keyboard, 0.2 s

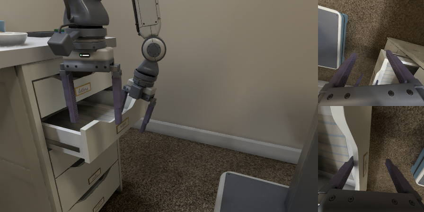R -86 303 583, -30 95 0, 88 28 -38, 80. L -126 185 379, 0 100 0, -100 0 5, 80. Camera 797, 1 39 92, 100 -2 0

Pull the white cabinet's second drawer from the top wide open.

R> d42 r3 s17 l4 L> a12 f2 w6 e7
